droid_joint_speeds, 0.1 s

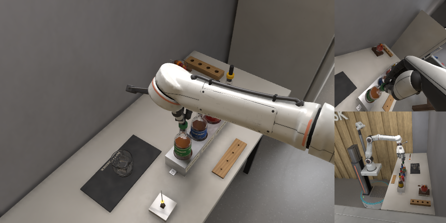R joints -3 11 89 -65 88 60, 634 -102 266, 0 -2 -100, 28 -96 2, 2, tips 23 56 176, 34 79 177, 9 79 177, -14 62 79, -32 60 72. Torso joints 408. Base. Camera 318 362 916, 42 -52 -74, -79 -61 -3

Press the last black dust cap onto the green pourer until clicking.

[0.00, 0.00, 0.00, 0.00, 0.00, 0.00, 1.00, 0.000, 0.000, 0.000, 0.000, 0.000, 0.000, 0.000, 0.000, 0.000, 0.000, 0.000, 0.000, 0.000, 0.000, 0.000, 0.000, 0.000, 0.000, 0.00]
